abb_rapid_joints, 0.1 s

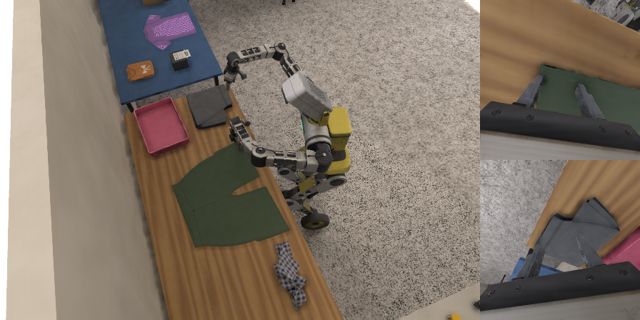R joints 127 58 -112 87 -80 95 -127, 483 -373 1000, 15 -8 -99, 46 89 -1, 61. L joints 94 -3 -104 69 -81 79 -85, 459 -73 802, 0 0 -100, -42 91 0, 61. Torso joints 296. Base. Camera 399 1016 2393, 3 -52 -85, -100 3 -5
T_ROB_R: MoveAbsJ [127.0,58.5,-112.4,87.3,-80.0,95.0,-127.2], vmax, fine, tool0;
T_ROB_R: g_MoveTo 60.5;
T_ROB_L: MoveAbsJ [93.8,-3.2,-103.6,68.5,-81.1,78.9,-85.0], vmax, fine, tool0;
T_ROB_L: g_MoveTo 60.5;
Set_torso [295.8];
Set_base [0.0,0.0,0.0];

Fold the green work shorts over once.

T_ROB_L: MoveAbsJ [93.5,-3.2,-103.8,68.4,-81.3,78.6,-85.0], vmax, fine, tool0;
Set_base [-0.1,0.0,0.0];
